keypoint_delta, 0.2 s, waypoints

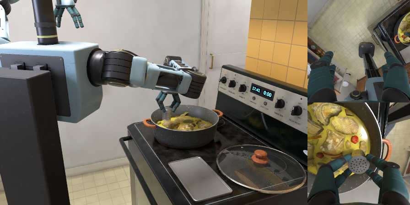R 57 466 1202, -12 99 -7, -94 -14 -30, 30, tips 19 -24 130, 19 23 130, -19 23 130, -19 -23 130. L -410 74 1311, 0 100 0, 94 0 -34, 112, tips 19 66 131, 19 -66 131, -19 -66 131, -19 66 131. Base. Camera 1535, -1 34 94, 100 2 0

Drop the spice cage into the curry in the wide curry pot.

R522540502462497482491493492t499513496i503477491m503477491r503524490 L500500500500500500500500500 B500500500
